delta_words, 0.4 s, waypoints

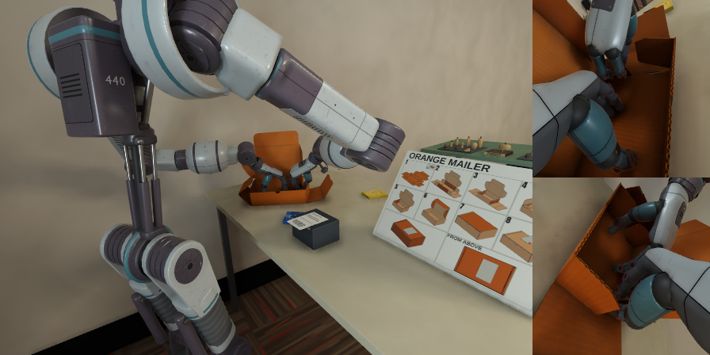R 135 441 1235, 11 89 45, -97 0 24, 0, tips 20 47 152, 33 64 153, 6 65 153. L 2 459 1211, 0 100 1, -85 1 -52, 77, tips 21 -9 152, 30 -107 154, 6 -105 154. Base. Camera 481, -3 29 96, 100 9 0

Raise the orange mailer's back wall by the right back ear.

R right 1 down 12 tipnear 1t507529487i496484493m501489495 L left 3 down 19 tipleft 1 close 4t501497500i500501500m500501501 B500500500
